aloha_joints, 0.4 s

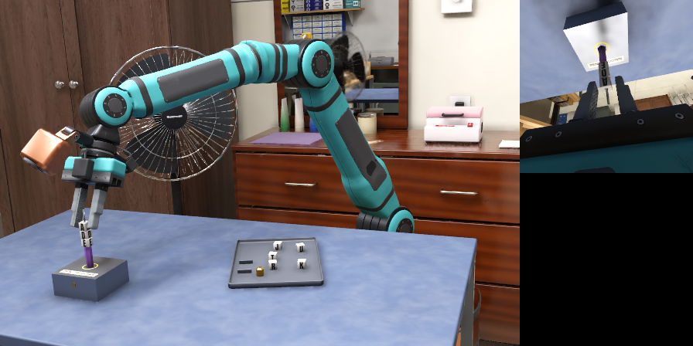R joints 52 27 72 14 57 -32, 689 -720 136, 41 -19 -89, 42 91 0, 28. Base. Camera 1814 -417 470, -97 3 -22, 4 100 -5
[0.901, 0.475, 1.265, 0.245, 0.988, -0.561, 0.26, 0.000, 0.000, 0.000]

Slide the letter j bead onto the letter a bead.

[0.908, 0.358, 1.435, 0.257, 0.938, -0.585, 0.26, 0.000, 0.000, 0.000]
